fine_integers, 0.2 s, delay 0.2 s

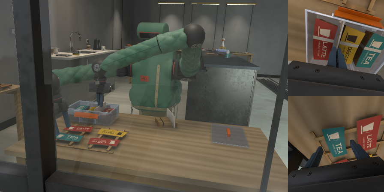R 891 -253 854, 0 26 -97, -100 3 0, 79. L 602 -193 888, 0 0 -100, 0 -100 0, 3. Base. Camera 1797 308 1271, -95 -20 -25, -22 97 4
89111,-25264,85375,-20543,21087,2727,7864,60226,-19347,88797,-31391,-24,21,280,0,0,0

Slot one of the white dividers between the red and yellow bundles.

89104,-25255,85381,-20544,21089,2724,7864,60176,-19358,86815,-31392,-5,2,11,0,-2,0
